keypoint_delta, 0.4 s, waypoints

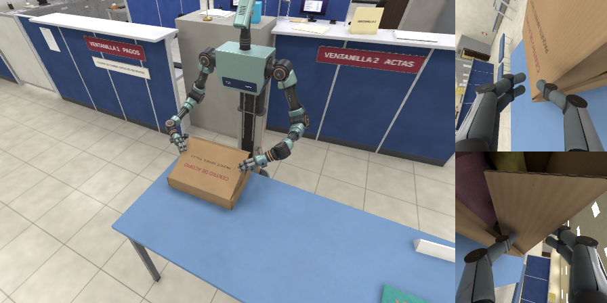R -296 983 1087, 45 24 -86, 16 -97 -19, 47, tips 0 -32 146, 12 32 147, -12 31 146. L 62 921 878, -87 49 -8, 40 80 44, 17, tips 0 17 145, 12 -17 147, -12 -17 147. Base. Camera 1122, -1 67 74, 100 2 0

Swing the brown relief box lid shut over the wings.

R500501499501496498500504500t500501500i500495500m500500500 L451491486511509519521541522t500492500i500508500m500508500 B500500500
